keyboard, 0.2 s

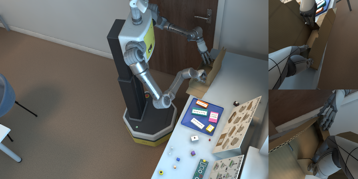R 310 1758 1351, 47 84 -25, 48 -1 87, 0, tips 18 44 133, 18 55 135, 7 49 68, -11 47 60. L 333 1757 1629, 11 99 11, -32 -7 94, 56, tips 27 -90 115, 36 -155 104, 7 -169 106, -24 -160 99. Base. Camera 2587, -12 79 60, 99 15 0

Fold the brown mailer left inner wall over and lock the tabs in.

L> d5 r3 w6 i2 e4 j1 x4 middle -1 0 -1
